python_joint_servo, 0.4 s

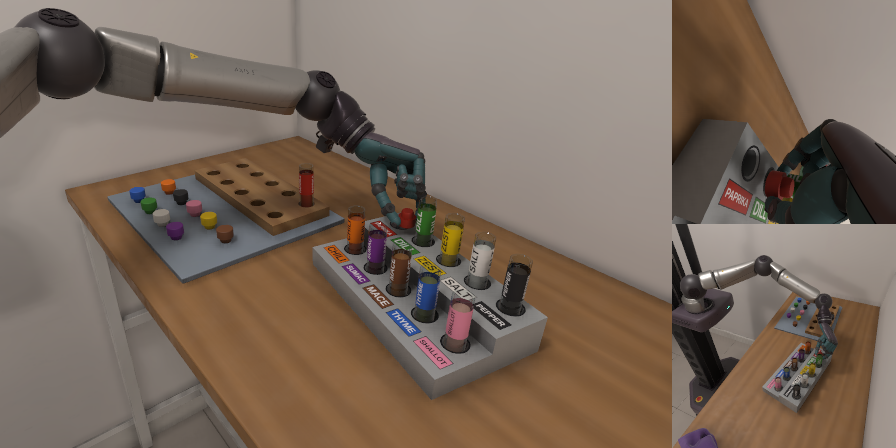R joints -43 82 -69 60 17 52 22, 699 -1 85, -28 -63 -73, 92 -40 0, 11, tips 15 28 124, 16 64 125, 7 44 64, -10 41 57, -21 40 52. Torso joints 684. Base. Camera 184 -438 435, 57 67 -48, 77 -64 2
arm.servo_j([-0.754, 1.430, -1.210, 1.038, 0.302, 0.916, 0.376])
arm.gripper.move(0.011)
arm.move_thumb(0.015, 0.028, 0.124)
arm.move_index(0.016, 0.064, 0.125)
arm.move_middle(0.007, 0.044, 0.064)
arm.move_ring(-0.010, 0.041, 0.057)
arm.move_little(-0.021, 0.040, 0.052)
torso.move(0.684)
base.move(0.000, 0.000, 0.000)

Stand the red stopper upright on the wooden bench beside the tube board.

arm.servo_j([-0.823, 1.249, -1.241, 1.163, 0.317, 0.917, 0.252])
arm.gripper.move(0.000)
arm.move_thumb(0.017, 0.046, 0.119)
arm.move_index(0.018, 0.047, 0.120)
arm.move_middle(0.007, 0.045, 0.063)
arm.move_ring(-0.011, 0.042, 0.056)
arm.move_little(-0.022, 0.041, 0.051)
torso.move(0.685)
